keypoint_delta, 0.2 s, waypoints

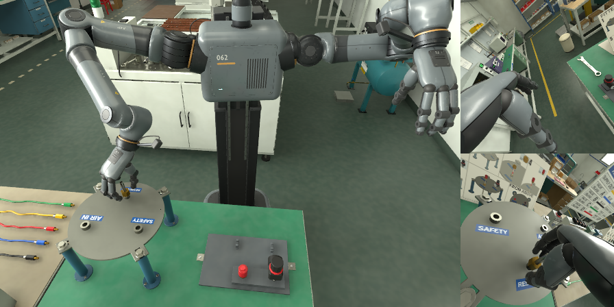R -322 614 546, 0 100 1, -65 1 -76, 37, tips 17 20 124, 26 73 124, 6 74 124, -13 40 66. L 398 330 513, 0 100 0, -5 0 100, 96, tips 17 13 122, 29 -106 123, 6 -107 125, -18 -107 121. Base. Camera 802, -1 65 76, 100 1 0

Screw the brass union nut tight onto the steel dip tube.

R500500499500500499502499497t500500500i500500501m500500500r500500500 L500501499
